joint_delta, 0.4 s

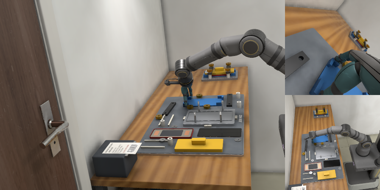R joints 4 45 -11 70 -33 62 95, 567 -202 784, 0 -1 -100, -1 -100 1, 81, tips 12 -12 103, 18 91 104, 3 89 105. Torso joints 389. Base. Camera 285 1287 1338, 30 -90 -31, -95 -27 -14

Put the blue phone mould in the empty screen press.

R484457502499505546484493t501534503i499477505m500489501 B500500500
